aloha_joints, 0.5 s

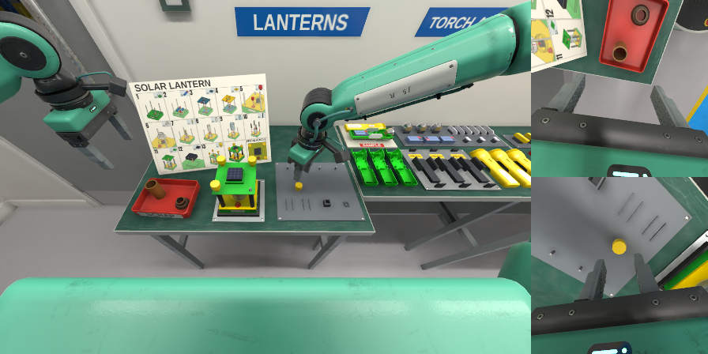R joints 125 27 -129 120 -69 59 28, 472 -110 95, -1 1 -100, -74 67 1, 38. L joints 102 73 -81 122 104 -105 -38, 447 362 216, 1 0 -100, -100 -1 -1, 90. Torso joints 530. Base. Head 0 52. Camera 130 1 513, 61 0 -79, 0 -100 0
[1.788, 1.268, -1.414, 2.127, 1.813, -1.836, -0.665, 0.82, 2.189, 0.474, -2.243, 2.087, -1.205, 1.023, 0.490, 0.35, 0.530, 0.000, 0.000, 0.000, 0.001, 0.906]

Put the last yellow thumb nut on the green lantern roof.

[1.788, 1.268, -1.414, 2.128, 1.814, -1.837, -0.664, 0.82, 2.081, 0.489, -2.216, 2.093, -1.334, 1.029, 0.412, 0.35, 0.529, 0.000, 0.000, -0.001, 0.002, 0.905]
